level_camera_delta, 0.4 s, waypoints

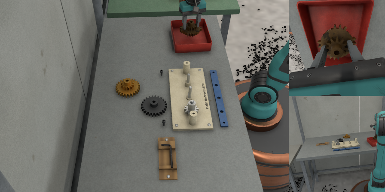R 185 885 1269, -1 100 0, -97 -1 -25, 54. Camera 971, -3 73 68, 100 4 0

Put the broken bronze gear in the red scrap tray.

R500535500500501500490
